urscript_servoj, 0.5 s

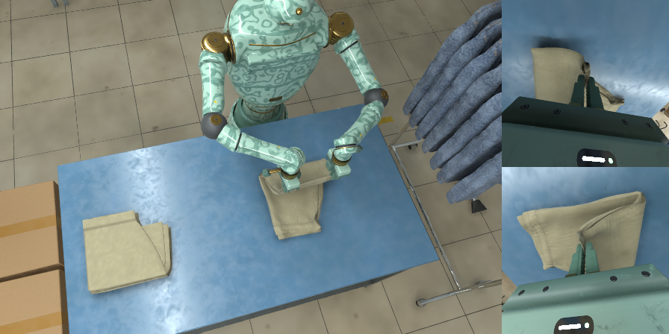R joints 96 20 -99 80 -125 92 121, 568 -88 97, 12 -1 -99, -99 -6 -12, 4. L joints 74 22 -64 84 101 -121 6, 563 115 98, 12 0 -99, 99 1 12, 6. Torso joints 296. Base. Camera 1052 -443 1497, -39 16 -91, 27 96 6
servoj([1.6792, 0.3421, -1.7271, 1.4002, -2.1772, 1.6048, 2.1156]) # right
rq_move(245) # right
servoj([1.2855, 0.3791, -1.1247, 1.4725, 1.7583, -2.1125, 0.1054]) # left
rq_move(241) # left
set_torso([0.296])
set_base([0.000, 0.000, 0.0000])

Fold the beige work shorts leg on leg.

servoj([1.6203, 0.2841, -1.7281, 1.2421, -2.1908, 1.5290, 2.0646]) # right
rq_move(255) # right
servoj([1.2508, 0.3204, -1.0988, 1.3234, 1.6154, -2.0053, -0.0529]) # left
rq_move(244) # left
set_base([0.000, 0.000, -0.0001])
